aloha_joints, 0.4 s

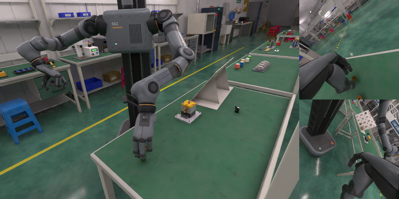R joints -18 68 15 125 97 -81 -83, 400 -367 835, 24 -11 -96, -16 98 -15, 36, tips 17 10 114, 27 82 115, 6 44 74, -13 40 67. L joints 45 30 -51 70 28 -55 47, 717 139 735, -1 0 -100, -100 4 1, 28, tips 17 -25 124, 25 -69 124, 6 -69 124, -13 -40 67. Torso joints 583. Base. Camera 1150 225 1163, -88 -10 -46, -9 100 -5
[0.793, 0.517, -0.896, 1.215, 0.485, -0.966, 0.823, 0.29, 0.017, -0.025, 0.124, 0.025, -0.069, 0.124, 0.006, -0.069, 0.124, -0.013, -0.040, 0.067, -0.320, 1.191, 0.266, 2.177, 1.700, -1.421, -1.441, 0.38, 0.017, 0.010, 0.114, 0.027, 0.082, 0.115, 0.006, 0.044, 0.074, -0.013, 0.040, 0.067, 0.583, 0.000, 0.000, 0.000]

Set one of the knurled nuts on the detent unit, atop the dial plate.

[0.797, 0.494, -0.905, 1.161, 0.478, -0.930, 0.818, 0.29, 0.017, -0.025, 0.124, 0.025, -0.069, 0.125, 0.006, -0.069, 0.124, -0.013, -0.040, 0.067, -0.318, 1.191, 0.264, 2.175, 1.700, -1.421, -1.441, 0.37, 0.017, 0.011, 0.114, 0.027, 0.082, 0.115, 0.006, 0.044, 0.075, -0.013, 0.040, 0.067, 0.583, 0.000, 0.000, 0.000]
